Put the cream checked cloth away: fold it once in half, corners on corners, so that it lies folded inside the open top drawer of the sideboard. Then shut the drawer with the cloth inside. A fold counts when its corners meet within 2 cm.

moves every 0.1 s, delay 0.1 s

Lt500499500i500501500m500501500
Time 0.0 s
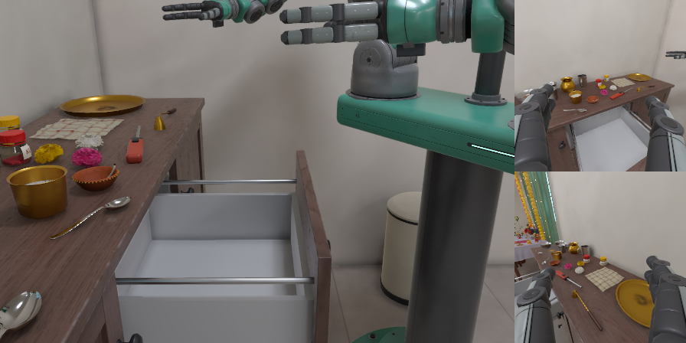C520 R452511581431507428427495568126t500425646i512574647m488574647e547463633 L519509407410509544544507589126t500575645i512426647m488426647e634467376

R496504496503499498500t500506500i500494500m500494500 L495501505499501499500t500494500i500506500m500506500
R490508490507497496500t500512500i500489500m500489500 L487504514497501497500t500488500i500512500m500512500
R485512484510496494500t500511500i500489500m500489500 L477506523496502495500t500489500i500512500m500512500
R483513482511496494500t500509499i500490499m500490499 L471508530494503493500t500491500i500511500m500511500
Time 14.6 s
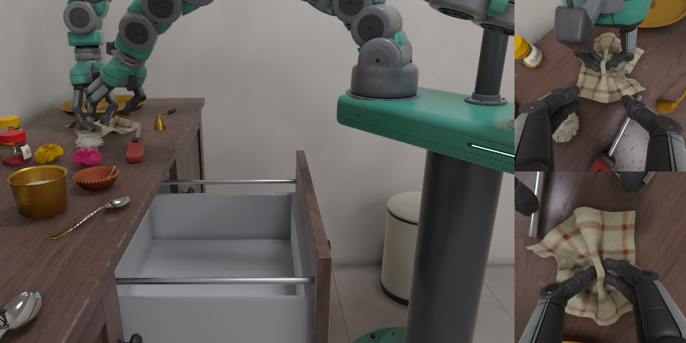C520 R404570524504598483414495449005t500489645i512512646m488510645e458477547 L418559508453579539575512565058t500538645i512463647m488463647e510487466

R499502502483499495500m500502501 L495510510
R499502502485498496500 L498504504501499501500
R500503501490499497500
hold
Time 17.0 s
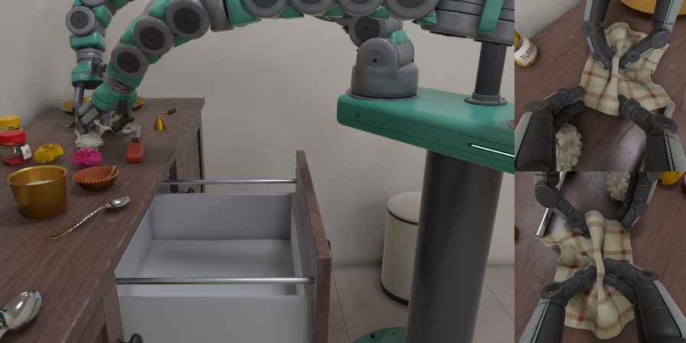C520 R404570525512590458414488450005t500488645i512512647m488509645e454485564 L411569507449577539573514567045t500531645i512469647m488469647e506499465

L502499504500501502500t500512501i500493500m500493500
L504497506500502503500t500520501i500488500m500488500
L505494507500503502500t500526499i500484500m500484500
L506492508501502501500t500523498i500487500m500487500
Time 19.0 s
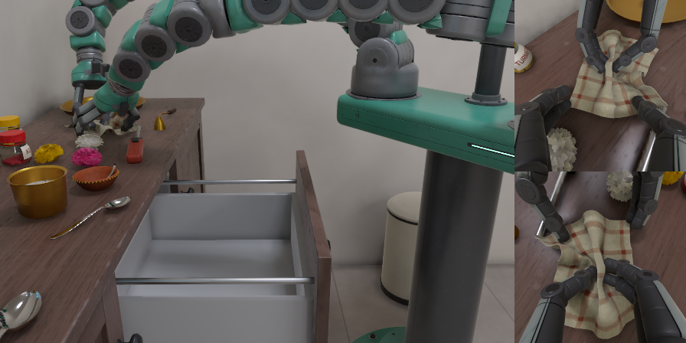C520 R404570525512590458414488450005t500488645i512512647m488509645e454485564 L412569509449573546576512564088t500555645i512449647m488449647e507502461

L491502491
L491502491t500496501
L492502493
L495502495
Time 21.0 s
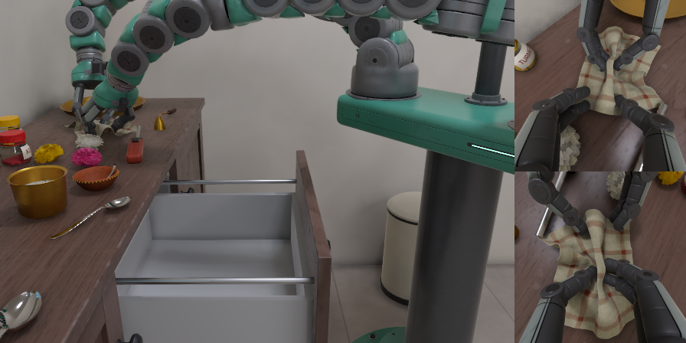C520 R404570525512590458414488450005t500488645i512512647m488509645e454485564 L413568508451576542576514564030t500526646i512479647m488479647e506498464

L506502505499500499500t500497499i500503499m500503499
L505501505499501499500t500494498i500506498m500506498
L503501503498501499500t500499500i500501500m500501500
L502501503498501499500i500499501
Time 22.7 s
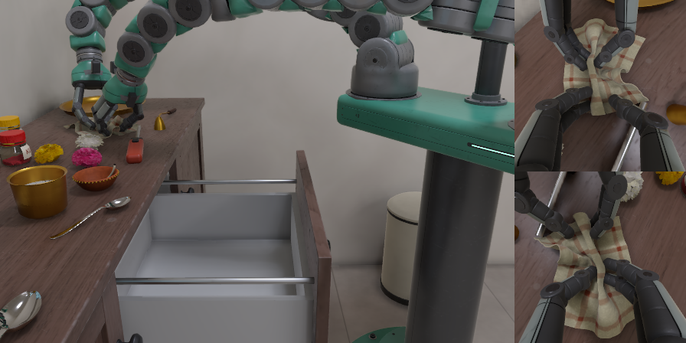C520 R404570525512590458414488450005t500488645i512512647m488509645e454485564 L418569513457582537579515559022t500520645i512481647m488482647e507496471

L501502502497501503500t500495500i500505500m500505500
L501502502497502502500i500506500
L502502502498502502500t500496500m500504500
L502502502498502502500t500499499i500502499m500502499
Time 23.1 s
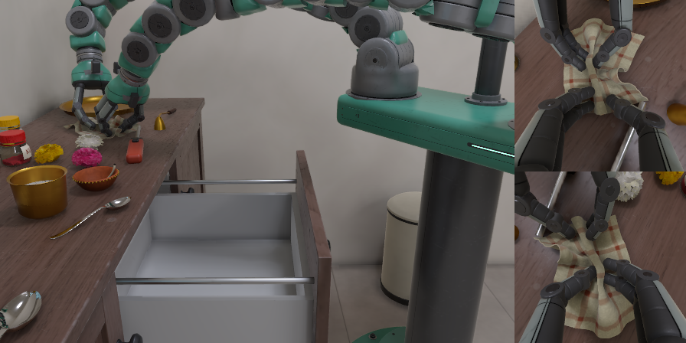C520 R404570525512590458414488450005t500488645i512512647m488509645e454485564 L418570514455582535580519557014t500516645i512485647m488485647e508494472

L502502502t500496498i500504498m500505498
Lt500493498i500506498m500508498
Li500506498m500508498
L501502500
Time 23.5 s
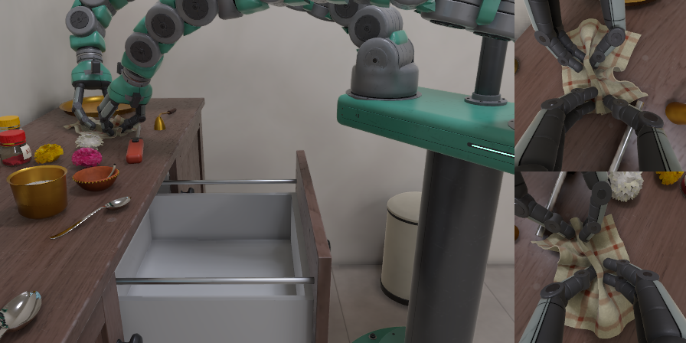C520 R404570525512590458414488450005t500488645i512512647m488509645e454485564 L419570514454582534580522556006t500511643i512490645m488486646e509494473

Lt500497499i500503499m500506498
Lt500499500
Li500500501m500505499
Lt500502501i500499501m500504500
R500502499 L500501500t500502501i500498501m500503500
R500500499t500496500i500503500m500506502 L500500500t500506501i500495501m500499500
R500499499t500489500i500510500m500513502 L500498500t500511502i500489502m500492501
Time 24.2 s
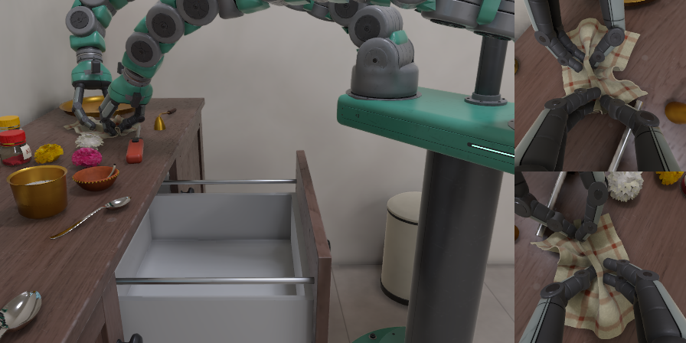C520 R404570525512590458414488450005t500488645i512512647m488509645e454485564 L419570514453582534580522556001t500509643i512493645m488489646e509493473

R500497499t500485500i500513500m500516502 L500496500t500515501i500485501m500488500
R500495500501500501500i500511500m500514501 L500493499t500512501m500489500
R501492500506500502500 L502488497
R501491499511500503500m500503500 L504482493
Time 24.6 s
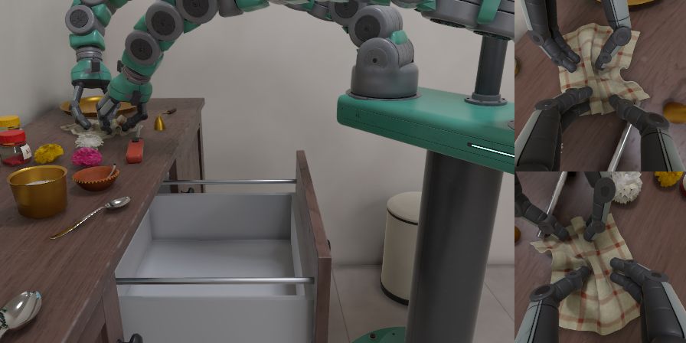C520 R404569524512590459414488450031t500475645i512524647m488524647e454484563 L419568515454582535580522556026t500523645i512480647m488479646e509492473

R502490498515501504500 L507480488i500498500
R502491499515501505500 L510483484i500499500
R503491499516501505500 L511485482
R505492500516501505500 L510486483
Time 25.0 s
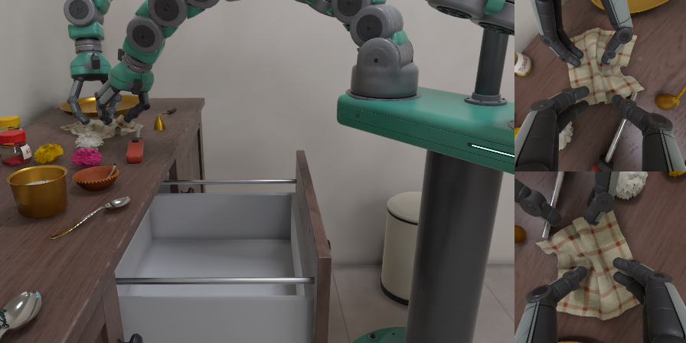C520 R404565524507597475414493449036t500473645i512526647m488527647e458476552 L422561510454582535580522556032t500525645i512476647m488476646e512485471

R507494500516501504500 L506493489
R507494500514500504500
R504495500509500503500
hold
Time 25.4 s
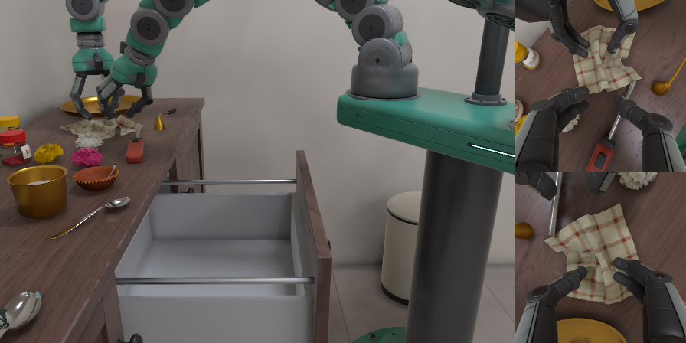C520 R407562525501600496414499449036t500473645i512526647m488527647e464469539 L424558505454582535580522556032t500525645i512476647m488476646e515480468

hold
hold
hold
R505501495500494500500t500502500i500497500m500497500 L505496488
R510502491500488500500i500498500m500498500 L509492477
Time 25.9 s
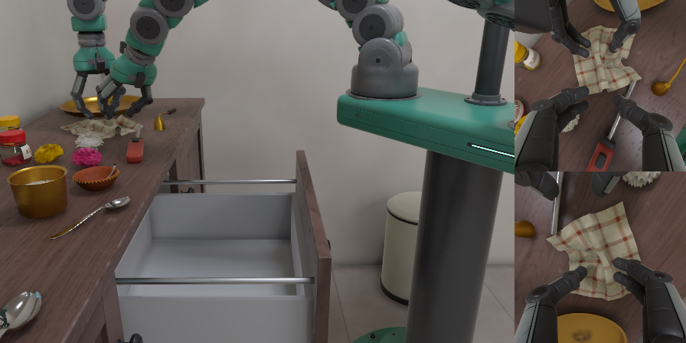C520 R407562525499600499414499449036t500473645i512526647m488527647e465468537 L424558505454582535580522556032t500525645i512476647m488476646e515480468

R513501488501485500500t500506499i500495499m500495499 L512489468
R513501489500484500500t500501500i500499500m500499500 L513491469e512486481
R513503487500483500500t500503499i500497499m500497499 L512492471
R512504489500484500500t500499500i500501500m500501500e511503492 L508492478
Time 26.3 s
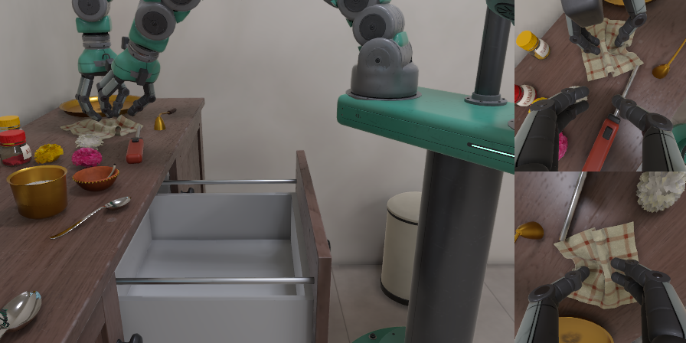C520 R412562521499600500425499434029t500477645i512523646m488523646e469467532 L429554494454582535580522556032t500525645i512476647m488476646e519474462

R509507491500489500500 L505496489
R506509495500494500500i500501501m500501501 L502499496
R503512497t500499501
R501512498 L500501500
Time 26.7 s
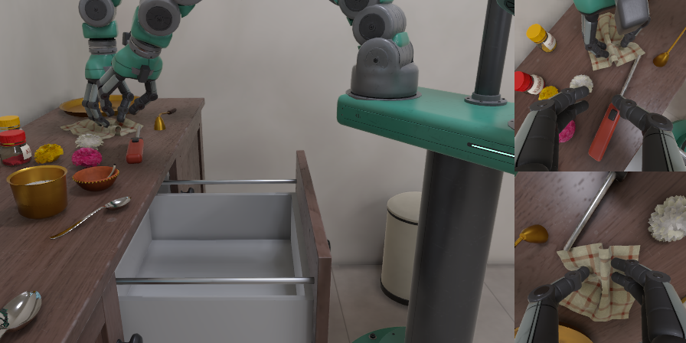C520 R416565517500600500437500422030t500476645i512523646m488524646e472469529 L431552488453581535580522556032t500525645i512476647m488476646e522471459

R500512499
R500510500e497503497
R500506500
hold
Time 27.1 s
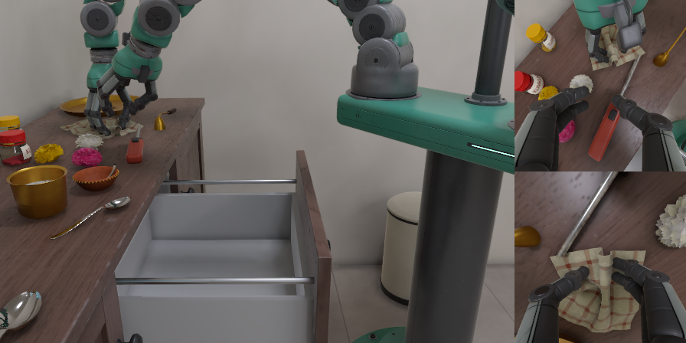C520 R416570517500600500437500422031t500475646i512523647m488524647e471471528 L431552488454582535580522556032t500525645i512476647m488476646e521471459

R501503500
Rt500506500i500494500m500494500
Rt500512500i500489500m500488500
Rt500503500i500499500m500498500
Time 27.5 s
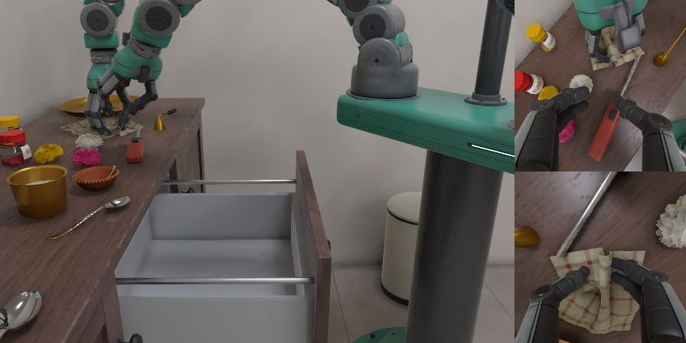C520 R416570517499600500437499422025t500478646i512520647m488521647e471471527 L431552488454582535580522556032t500525645i512476647m488476646e521471459

Rt500505499i500496499m500496499
Rt500508497i500493498m500493498
Rt500509497i500492498m500492498
R500502500
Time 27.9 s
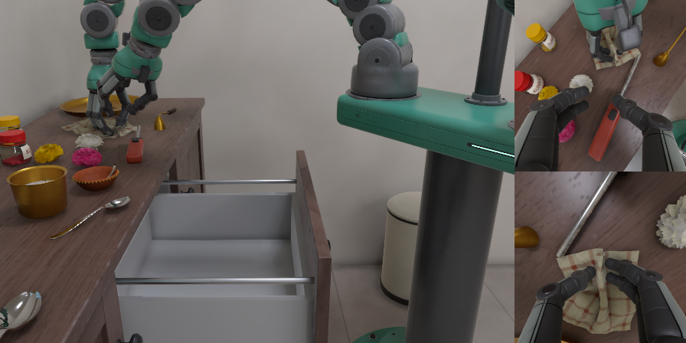C520 R416570517499600500437499422009t500487644i512513645m488513646e471471527 L431552488454582535580522556032t500525645i512476647m488476646e521471459

R499501499t500504499i500496499m500496499
R499501498
R498501498t500502500i500498500
R498500497t500503500i500498500m500498500
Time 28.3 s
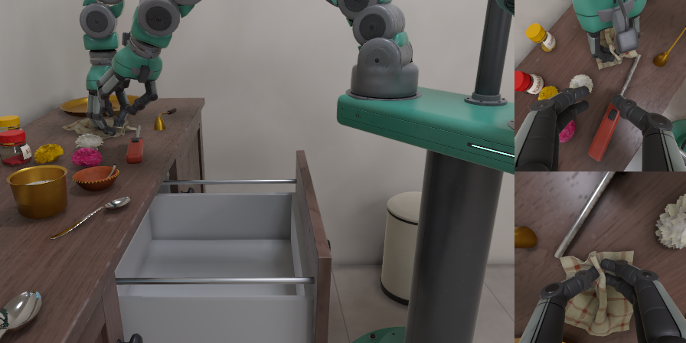C520 R415571516499600500437500422000t500491643i512508644m488509645e471471527 L431552488454582535580522556032t500525645i512476647m488476646e521471459

R498500497499500500500t500503499i500498500m500498500
R498501497t500503499i500497500m500497500
R498501498t500503499m500497499
R498501498
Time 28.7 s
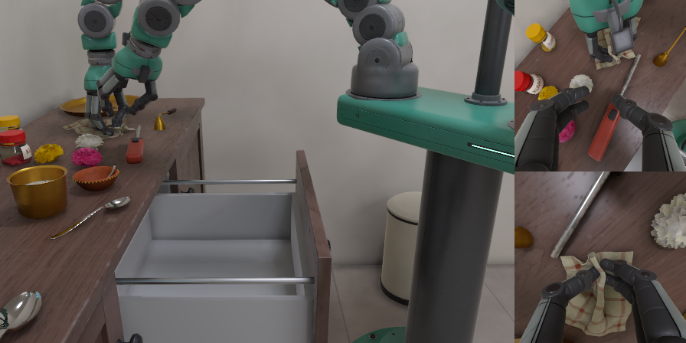C520 R415571515500600499437499422000t500492643i512508645m488508645e470472528 L431552488454582535580522556032t500525645i512476647m488476646e521471459

R499501498t500502500i500499500m500498500
Rt500501500m500499500
hold
Rt500500501i500501500m500500501
Rt500499501i500501501m500501501
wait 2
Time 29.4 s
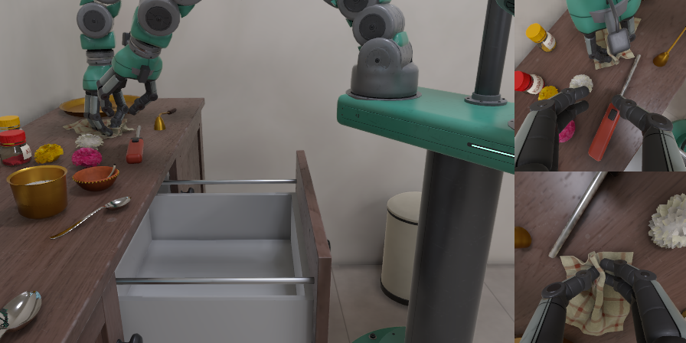C520 R414570515499600499437499422000t500491644i512508646m488508646e470472528 L431552488454582535580522556032t500525645i512476647m488476646e521471459

hold
R500500499t500497501i500503501m500503501
R500498499t500489501i500511501m500511501
R500497500t500480501i500519501m500520501
R500495500t500480500i500520500m500520500
R499490501500501500500t500487500
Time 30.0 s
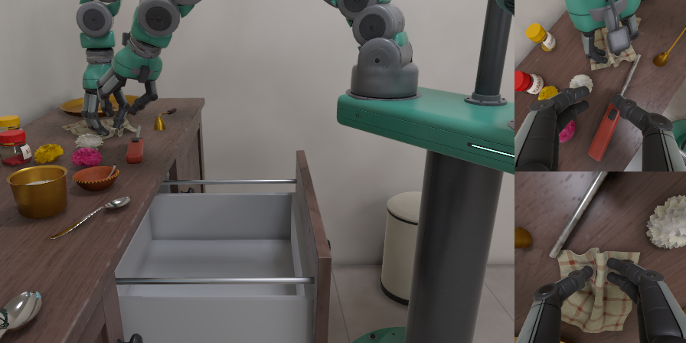C520 R414570515499600499437499422026t500477646i512521647m488521647e470472528 L431552488454582535580522556032t500525645i512476647m488476646e521471459

R498485503500502500500 L499500501
R494482508500504500500 L496502507500498499500
R490484513500505500500 L492504515501495498500
R486491519500505500500 L487505523501492497500
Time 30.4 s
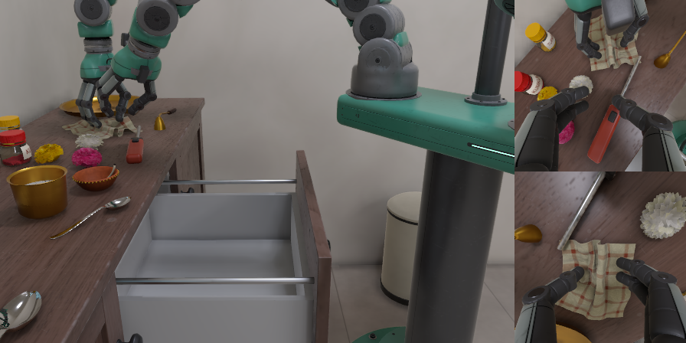C520 R413563517499600499434499425045t500468645i512531647m488531647e470468529 L430553490454582534579521557032t500525645i512476647m488476646e521472459

R483498523500505500500 L484505527501491497500
R482502525500506500500 L483506529501490497500
R482502525500506500500 L484508529502490496500
R481501524500505500500 L482505529502490497500
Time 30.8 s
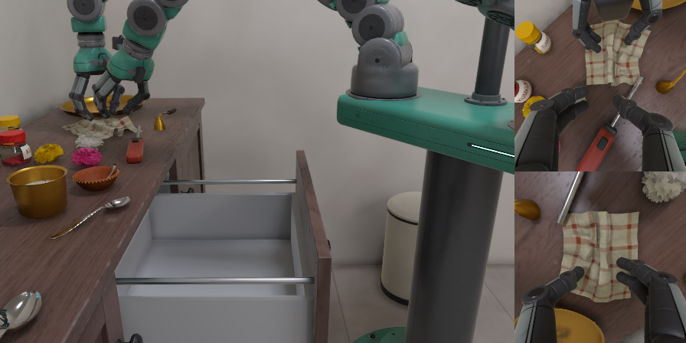C520 R406562526499600499429499430046t500468645i512531646m488531647e465469537 L424556501454584529572516567032t500525645i512476647m488476646e515477467

R482502523501504500500 L483507527501490497500
R485502519501504500500 L486506524501491497500
R489501515500503500500 L490504518501493498500
R495501508500502500500 L494503509
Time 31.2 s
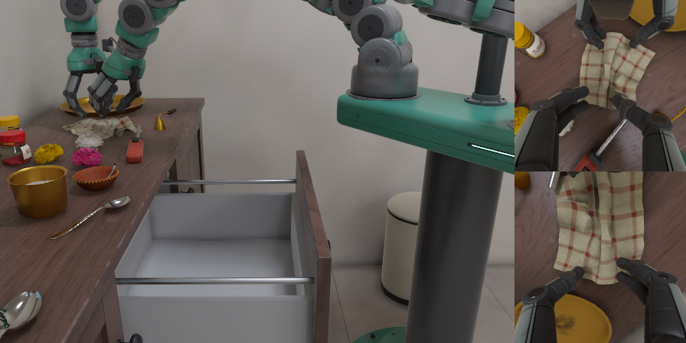C520 R399563535500600500424500434046t500468645i512531646m488531647e459473545 L417558511455586525563511577032t500525645i512476647m488476646e509486476

L498500504
hold
hold
R500505500500502500500
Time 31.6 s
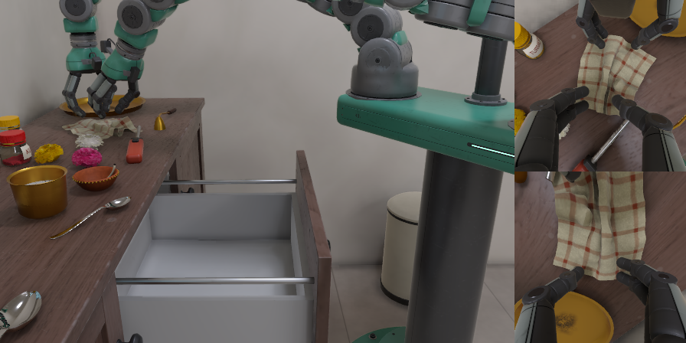C520 R399563536500600500424500435046t500468645i512531646m488531647e458474547 L417558513455586524562511578032t500525645i512476647m488476646e508489478

R501510499500505500500
R501514499500507500500
R501513499500507500500
R501512500500507500500
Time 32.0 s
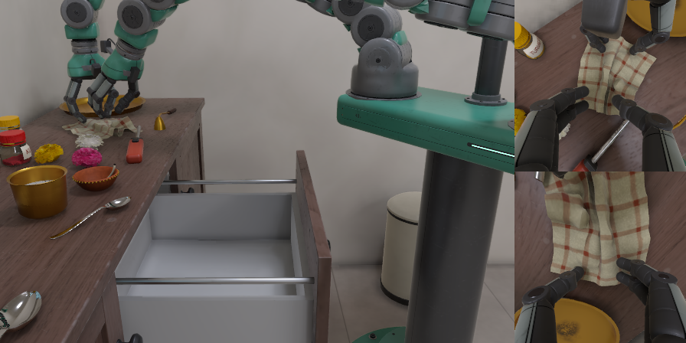C520 R399567536500600500419500441046t500468645i512531646m488531647e458476546 L417558513455586524562511578032t500525645i512476647m488476646e508489478

R501510499500506501500
R500506500
hold
hold
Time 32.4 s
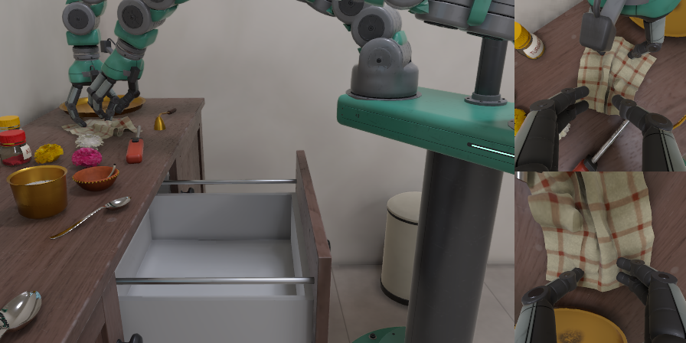C520 R399570536499600500416499446046t500468645i512531646m488531646e458477545 L417558513455586524562511578032t500525645i512476647m488476646e508489478

Rt500502500i500498500m500498500
Rt500505500i500495500m500495500
hold
Rt500505500i500495500m500495500
Rt500505500i500496500m500495500
Ri500496500
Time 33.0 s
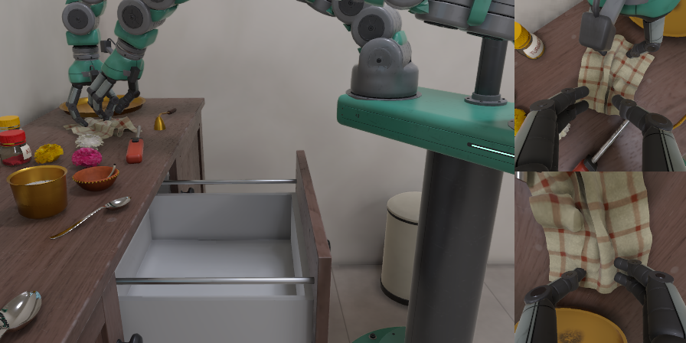C520 R399570536499600500416499446037t500472645i512526646m488526646e458477545 L417558513455586524562511578032t500525645i512476647m488476646e508489478

Rt500504500i500496500m500496500
Rt500504500i500496500m500496500
Rt500504500i500496500m500496500
Rt500504500i500496500m500496500
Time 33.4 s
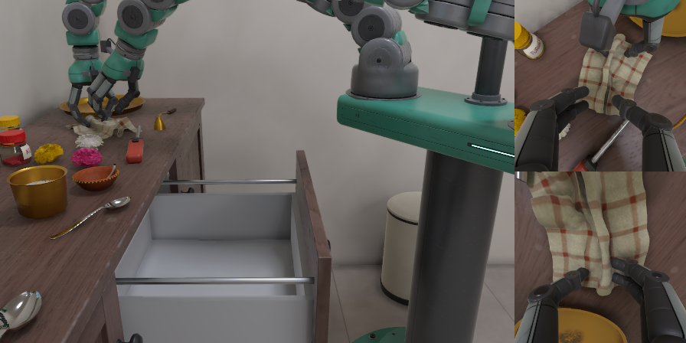C520 R399570536499600500416499446028t500476645i512522646m488521646e458477545 L417558513455586524562511578032t500525645i512476647m488476646e508489478

Rt500504500i500496500m500496500
Rt500504500i500496500m500496500
Rt500504500i500496500m500496500
Rt500504500i500496500m500496500
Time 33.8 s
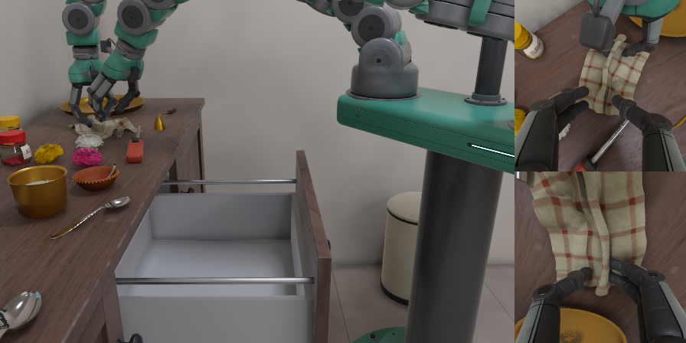C520 R399570536499600500416499446019t500480645i512517646m488517646e458477545 L417558513455586524562511578032t500525645i512476647m488476646e508489478

Rt500504500i500496500m500496500
Rt500504500i500496500m500496500
Ri500496500m500496500
Rt500504500i500496500m500496500
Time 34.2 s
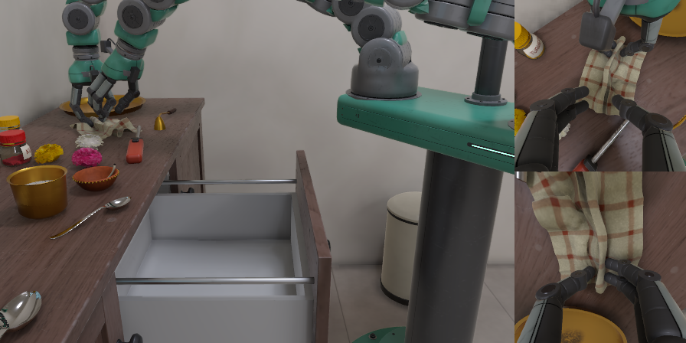C520 R399570536499600500416499446010t500485645i512513646m488512646e458477545 L417558513455586524562511578032t500525645i512476647m488476646e508489478

Ri500496500m500496500
Rt500504500i500496500m500496500
Ri500496500m500496500
Rt500504500i500496500m500495500
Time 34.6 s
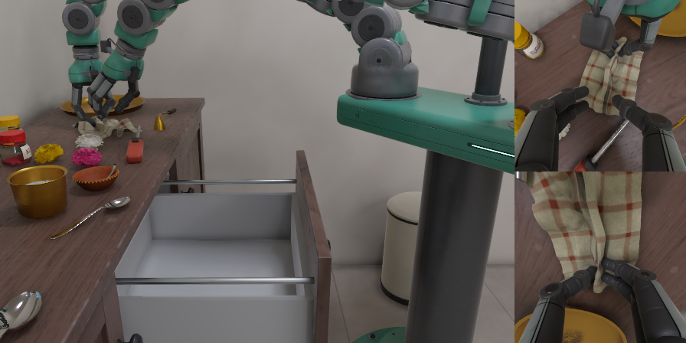C520 R399570536499600500416499446002t500489645i512509646m488508646e458477545 L417558513455586524562511578032t500525645i512476647m488476646e508489478

Ri500496500m500495500
Rt500504500i500495500m500495500
Rt500499500i500495500m500495500
Rt500501499i500496499m500498499
Rt500505498i500496498m500495498
Rt500510497i500494497m500494497
